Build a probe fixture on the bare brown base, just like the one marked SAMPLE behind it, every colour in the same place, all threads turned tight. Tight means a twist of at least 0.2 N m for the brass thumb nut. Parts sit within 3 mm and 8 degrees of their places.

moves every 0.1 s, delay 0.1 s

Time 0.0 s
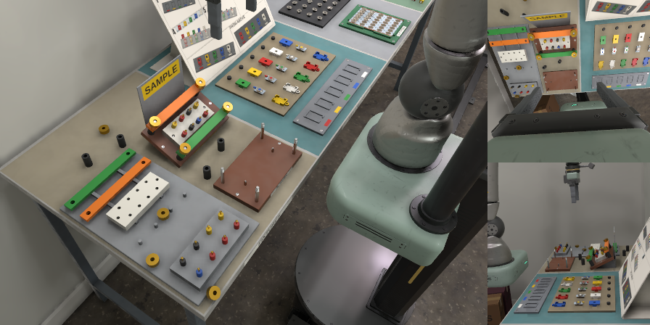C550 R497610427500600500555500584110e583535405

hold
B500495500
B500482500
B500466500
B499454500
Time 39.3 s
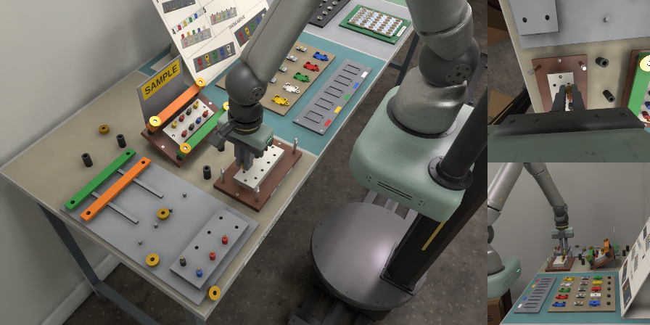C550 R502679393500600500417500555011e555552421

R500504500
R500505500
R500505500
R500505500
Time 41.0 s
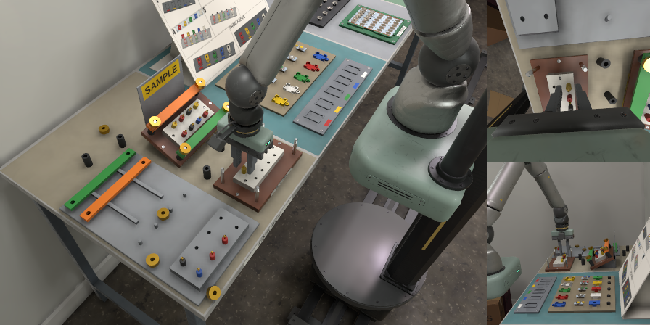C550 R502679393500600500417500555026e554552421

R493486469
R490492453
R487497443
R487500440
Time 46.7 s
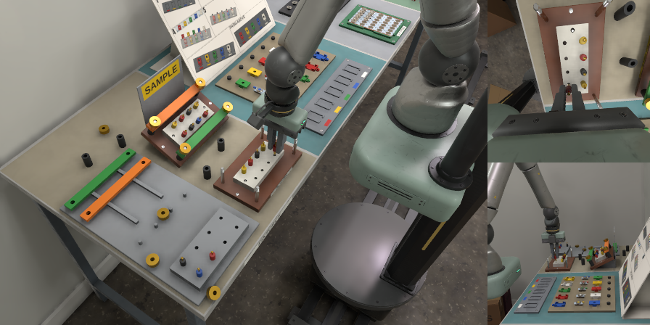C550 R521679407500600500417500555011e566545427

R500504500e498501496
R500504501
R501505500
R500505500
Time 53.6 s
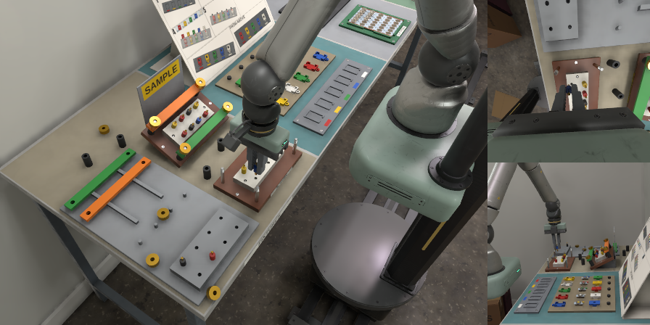C550 R510673388499600499417500555011e561548420

R517514532
R509513518
R503509507
R501503502
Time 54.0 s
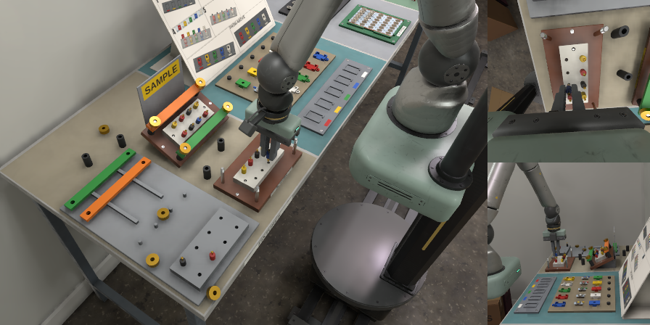C550 R517679401500600500417500555011e564546425

hold
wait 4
R500501500
R499502500
R499503500
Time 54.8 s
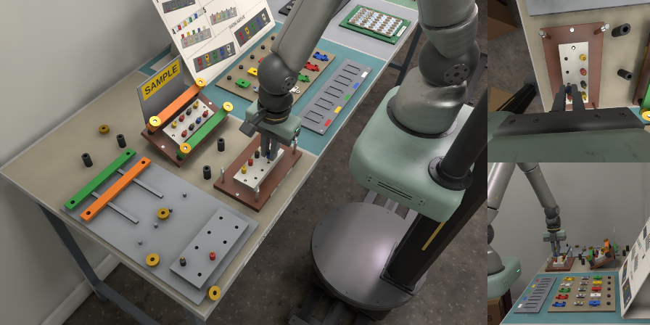C550 R517679401500600500417500555011e563546425

R500504500
R501505500
R500505500
R500505500
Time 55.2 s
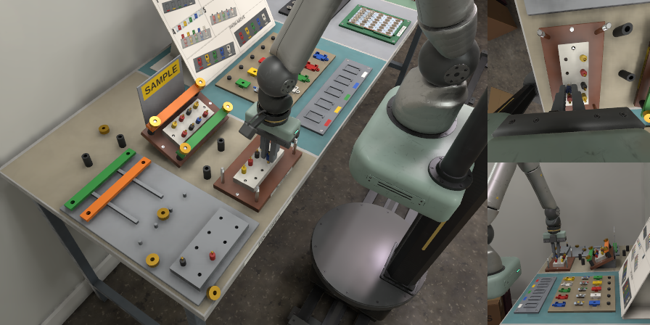C550 R517681401500600500417500555011e562547424

R500505500
R500504500
R500504500
R500504500
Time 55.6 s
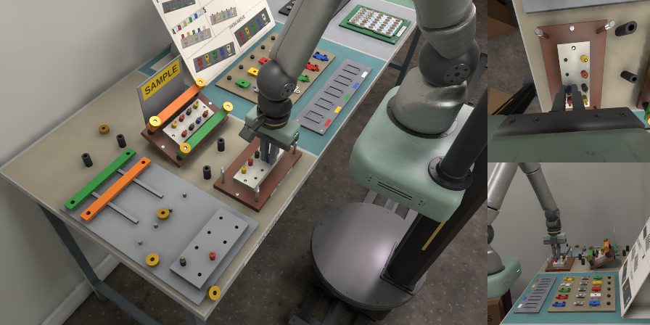C550 R517683401500600500417500555011e560548424

hold
hold
R500500500500500500513
R500497500
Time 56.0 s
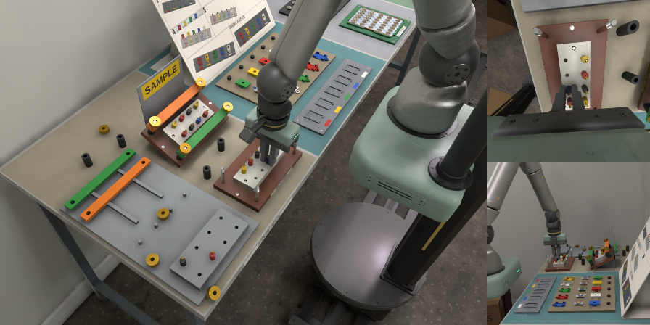C550 R517683401500600500417500555011e560548424

R500489500
R499482499
R496480494
R491483486
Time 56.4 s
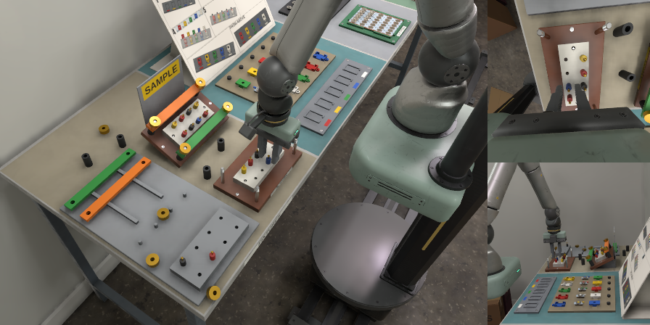C550 R516678400500600500417500556024e564546425

R481488472
R471492460
R465495451e477516476
R464497447
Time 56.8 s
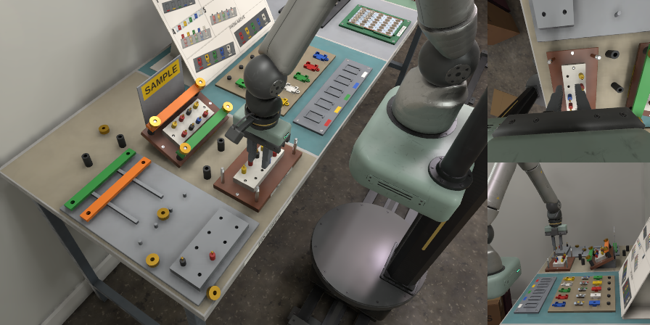C550 R508673389500600500417500555024e561548421

R463500445
R462501446
R462502446
R462503446
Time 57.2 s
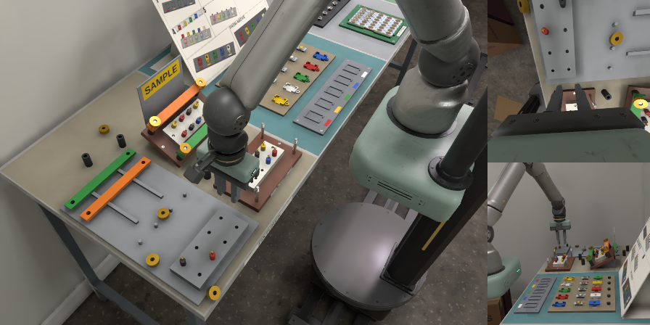C550 R490673362500600500417500555024e546562405

R464504449
R468505454
R476506466
R484506478
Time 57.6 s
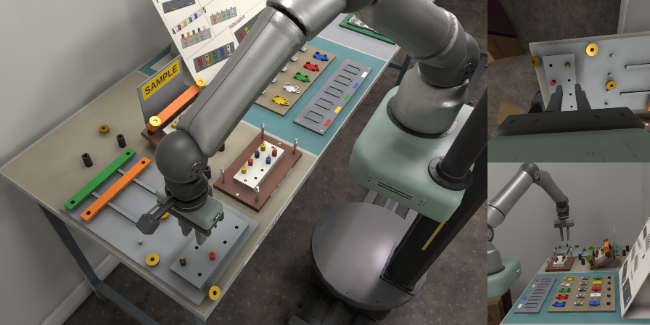C550 R477674343500600500417500555024e538575395

R492504490
hold
hold
R500499500
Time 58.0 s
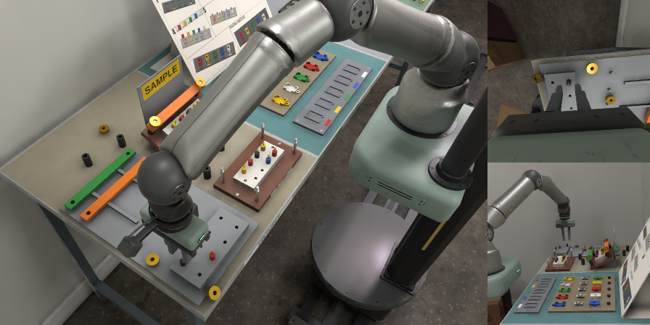C550 R473676337500600500417500555024e536581391

hold
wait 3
R499509500
R499518499
R500522499
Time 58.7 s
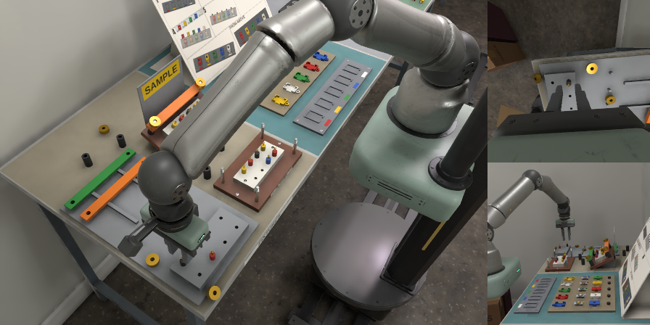C550 R473677337500600500417500555024e536582391

R501520500
R500512500
hold
hold
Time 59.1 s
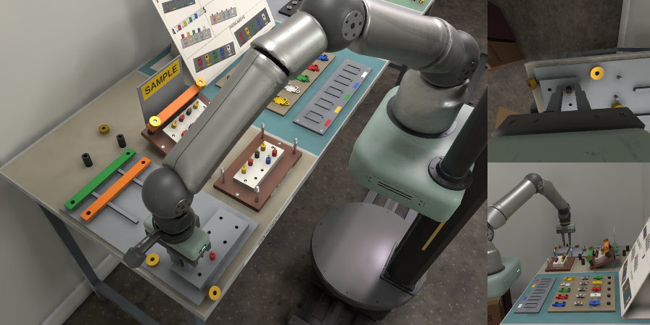C550 R473685337500600500417500555024e534586390

hold
R500500501501500500485
hold
R500500500
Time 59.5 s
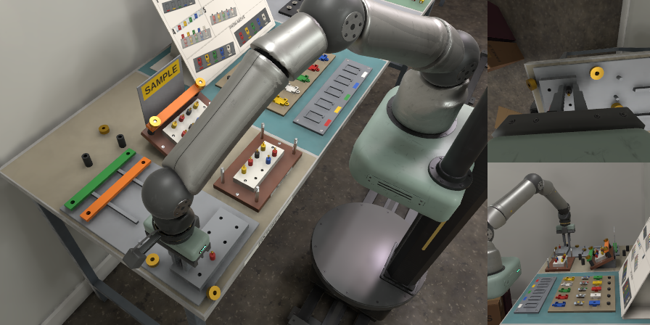C550 R473685337500600500417499555011e534586390

R500500500500500500496
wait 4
R500491500
R501482502
R508478511
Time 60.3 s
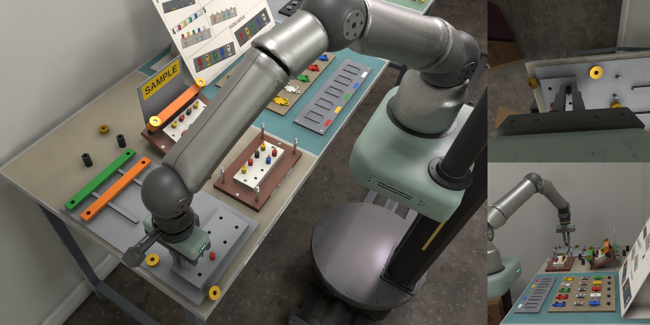C550 R473683337500600501417499555011e534585390

R516480523
R526484537
R533488548500500499500
R537492553
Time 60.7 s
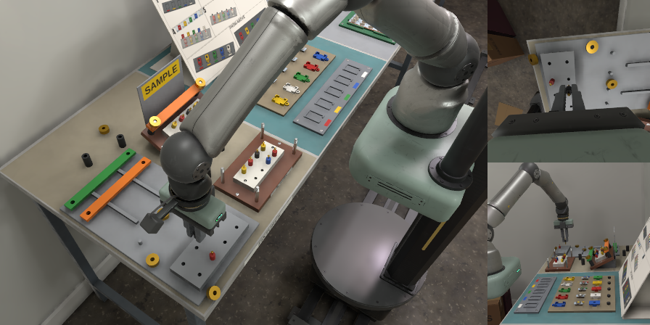C550 R483674352499600500417499555011e542567401

R538494554
R538497554
R537498554
R537500553
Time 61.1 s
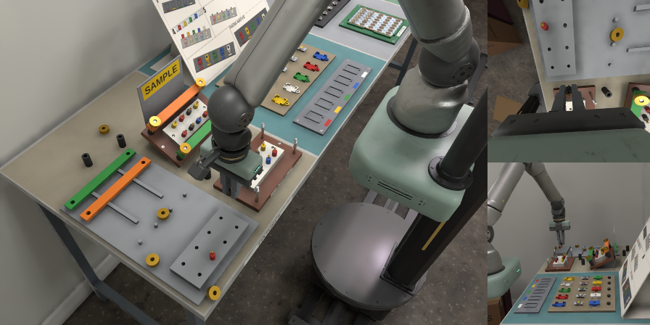C550 R500673376500600500417500555011e555553414

R535502549
R527505539
R519507528
R510512515
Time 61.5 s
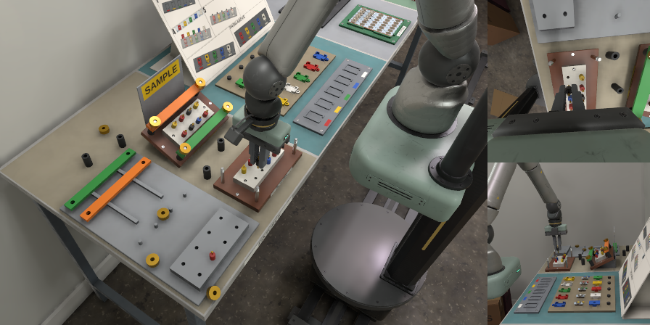C550 R511674392500600500417500555011e562547421

R503516505
R500512500
hold
hold
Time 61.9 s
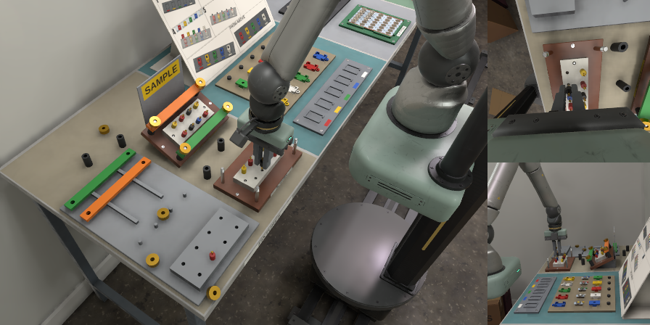C550 R513679395500600500417500555011e560548422

hold
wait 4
R500502500500500501500
R500503500
R500504499
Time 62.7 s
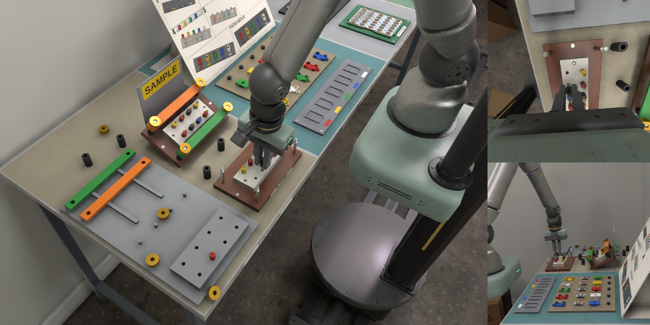C550 R513680395499600500417499555011e560548421

R500505499
R500505500
R500504500
R500505500
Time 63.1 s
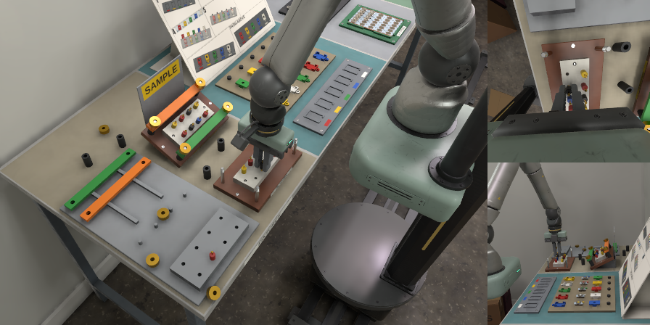C550 R513682395499600500417499555011e559549421

R500505500
R500505500
R500504500
hold
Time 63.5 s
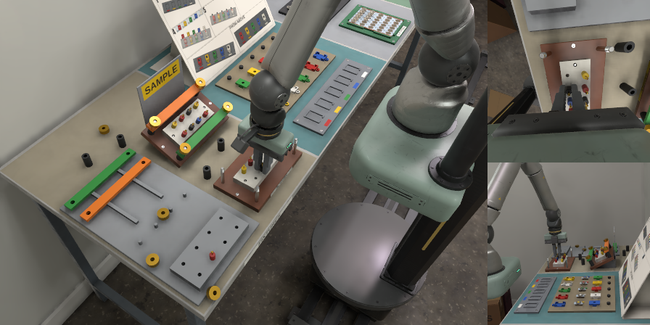C550 R513684395499600500417499555011e557550420

hold
R500499500500500500515
R500497500
R500488500
R499479499
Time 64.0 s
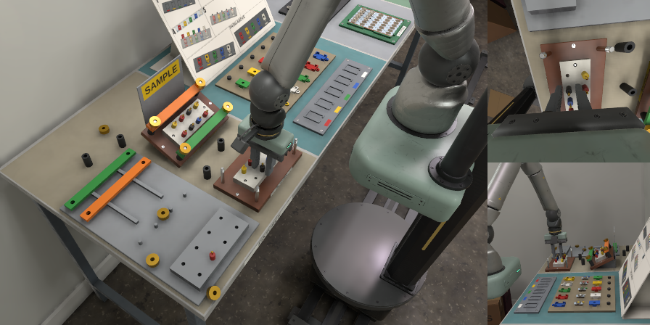C550 R513683395499600500417499555026e559549421

R495476490
R490478478
R481483461
R474488446
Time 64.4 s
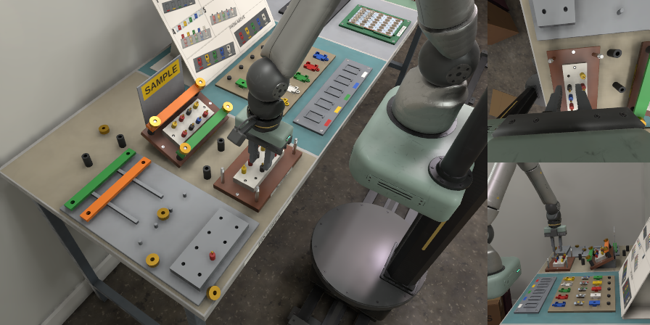C550 R509673388499600500417499555026e561548419

R471494438
R470497437
R470499437
R471502439
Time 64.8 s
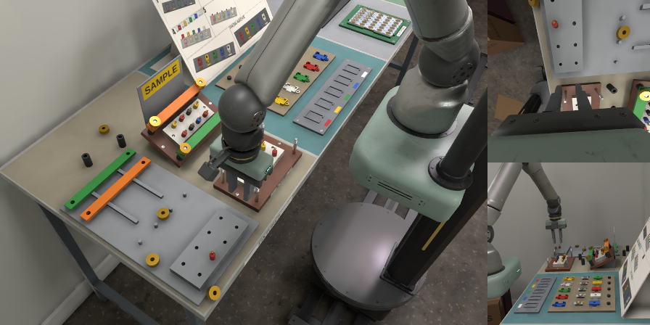C550 R498670365500600501417499555026e553555409

R476505449
R481507462
R489512479499500500500
R496516492
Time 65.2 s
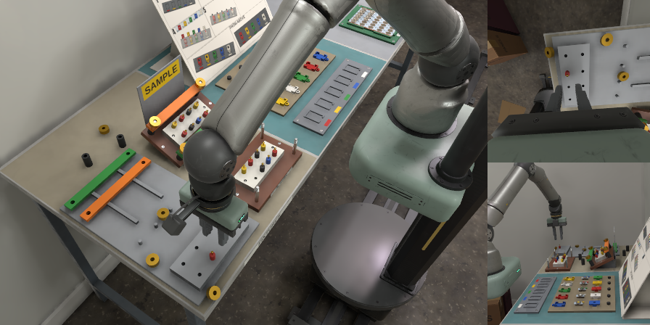C550 R488672342500600501417499555026e544568396

R499511499
hold
hold
hold
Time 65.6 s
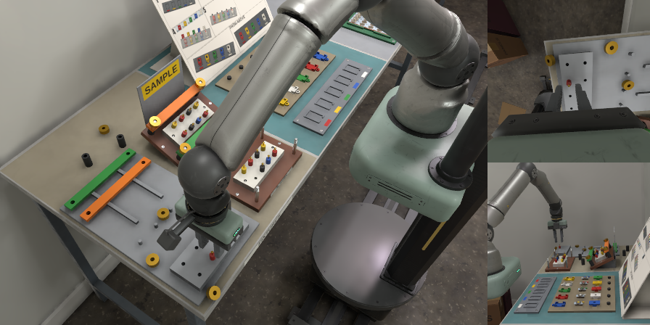C550 R487676340500600500417500555026e542571395

hold
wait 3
R500509500
R500518500
R500521500
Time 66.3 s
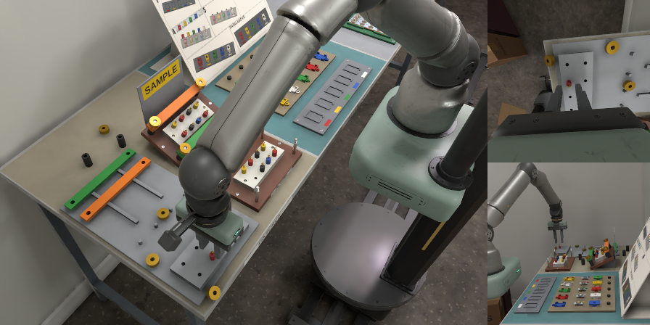C550 R487679340500600500417500555026e542571395

R500519501
R500512500
R500504500
hold
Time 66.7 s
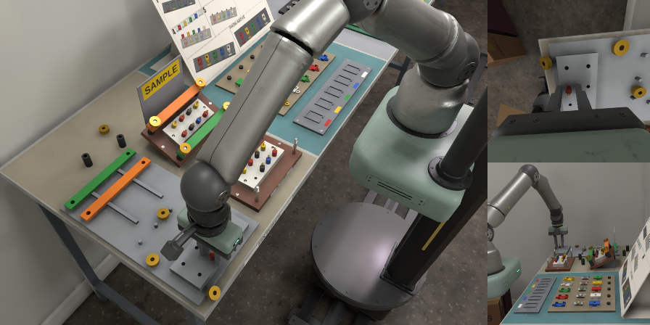C550 R487685340500600500417500555026e539575393

hold
R500500500500500500483
hold
hold
R500500500500500500496
